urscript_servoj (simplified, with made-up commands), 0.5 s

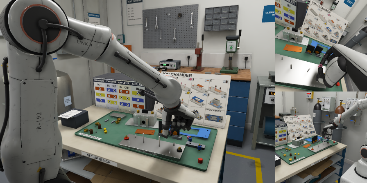R joints 26 0 123 27 29 -42, 573 -158 80, 6 15 -99, 96 -28 1, 3, tips 25 49 154, 26 83 157, 9 64 90, -14 60 80, -31 59 73. Torso joints 439. Base. Camera -169 -343 491, 88 40 -27, 40 -91 -3
servoj([0.4601, 0.0045, 2.1385, 0.4774, 0.4979, -0.7329])
rq_move(250)
set_thumb([0.025, 0.049, 0.154])
set_index([0.026, 0.083, 0.157])
set_middle([0.009, 0.064, 0.090])
set_ring([-0.014, 0.060, 0.080])
set_little([-0.031, 0.059, 0.073])
set_torso([0.439])
set_base([0.000, 0.000, 0.0000])

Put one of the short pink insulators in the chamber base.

servoj([0.3698, 0.0310, 2.1135, 0.6146, 0.7513, -1.2687])
rq_move(255)
set_thumb([0.025, 0.053, 0.153])
set_index([0.027, 0.079, 0.155])
set_ring([-0.014, 0.061, 0.080])
set_little([-0.030, 0.059, 0.073])
